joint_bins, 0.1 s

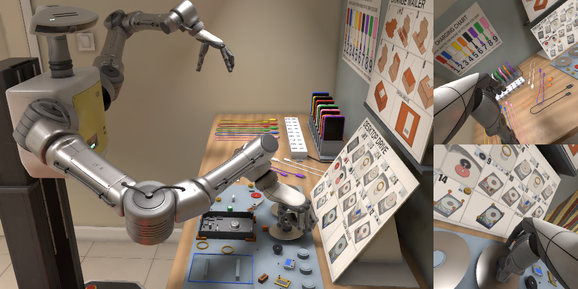R joints 59 45 -49 91 -151 87 -106, 723 -201 30, 13 -6 -99, 89 -43 14, 15, tips 16 29 122, 18 73 124, 7 47 77, -11 43 69. L joints 62 119 -36 137 100 -65 48, 452 418 335, 0 0 -100, -100 0 0, 104, tips 9 10 133, 25 -112 135, 6 -113 135, -11 -113 131. Torso joints 643. Base. Camera 605 -1133 662, -9 92 -38, 100 9 -2

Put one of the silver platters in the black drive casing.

129 128 128 129 129 129 128 0 128 128 128 128 128 128 128 128 127 128 128 127 128 128 128 128 128 128 128 255 128 128 128 128 128 128 128 128 128 128 128 128 128 128 128 128
